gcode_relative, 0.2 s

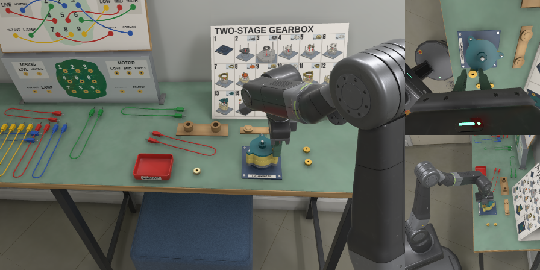R 526 13 91, 0 0 -100, 94 -33 0, 26. Base. Camera -88 352 861, 68 -15 -71, -29 -95 -8

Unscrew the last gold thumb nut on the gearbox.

G91 G1 X0.1 Y0.0 Z0.4 A0.0 B0.1 C-24.4 S26.3
